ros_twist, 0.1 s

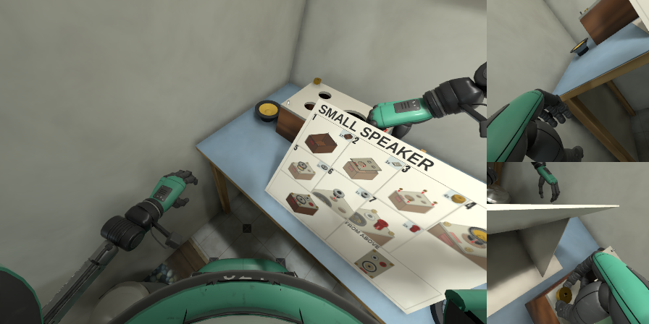R 426 -337 154, 0 -1 -100, 30 95 -1, 10, tips 15 28 124, 15 62 126, 7 45 63, -10 43 56, -22 42 51. L 369 166 -6, 39 -15 -91, -84 35 -41, 46, tips 15 -17 124, 21 -77 125, 4 -77 125, -13 -77 121, -27 -79 109. Base. Head 0 50. Camera 122 -10 527, 56 1 -83, 0 -100 -1

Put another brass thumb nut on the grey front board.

right_twist: {linear: {x: 0.000, y: 0.000, z: 0.000}, angular: {x: 0.00, y: 0.00, z: 0.00}}
right_gripper: {position: 0.011}
right_thumb: {thumb_x: 0.000, thumb_y: -0.110, thumb_z: 0.020}
right_index: {index_x: -0.010, index_y: 0.110, index_z: 0.020}
right_middle: {middle_x: 0.000, middle_y: 0.000, middle_z: 0.010}
right_ring: {ring_x: 0.000, ring_y: -0.010, ring_z: 0.010}
right_little: {little_x: 0.000, little_y: 0.000, little_z: 0.000}
left_twist: {linear: {x: 0.000, y: 0.000, z: 0.000}, angular: {x: 0.00, y: 0.00, z: 0.00}}
left_gripper: {position: 0.046}
left_thumb: {thumb_x: 0.000, thumb_y: 0.000, thumb_z: 0.000}
left_index: {index_x: 0.000, index_y: 0.000, index_z: 0.000}
left_middle: {middle_x: 0.000, middle_y: 0.000, middle_z: 0.000}
left_ring: {ring_x: 0.000, ring_y: 0.000, ring_z: 0.000}
left_little: {little_x: 0.000, little_y: 0.000, little_z: 0.000}
cmd_vel: {linear: {x: 0.000, y: 0.000}, angular: {z: 0.00}}
head: {pan: 0.00, tilt: 0.00}
